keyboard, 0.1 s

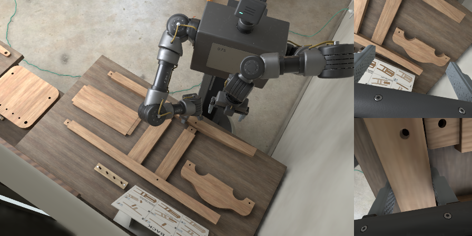R 167 1532 694, 0 100 0, -51 0 -86, 50. L 266 1031 488, 0 100 0, 96 0 -27, 110. Base. Camera 1551, 7 91 41, 100 -7 0

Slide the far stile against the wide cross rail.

R> a1 s3 x15
